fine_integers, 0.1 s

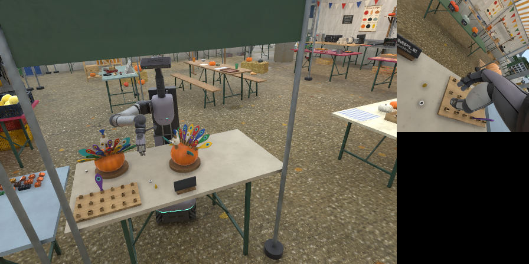R 600 -117 233, 0 1 -100, 100 -9 0, 28, tips 13 19 104, 20 59 105, 5 59 105, -9 34 55. Base. Camera 1843 121 936, -90 7 -43, 10 99 -5
59959,-11722,23268,-23122,-21193,-106,2785,1262,1893,10409,1993,5927,10546,529,5949,10524,-853,3391,5513,0,0,0

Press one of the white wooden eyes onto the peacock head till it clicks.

60058,-11003,23306,-23156,-21233,-16,2795,1259,1891,10410,1951,5947,10569,527,5953,10520,-851,3391,5522,19,117,2
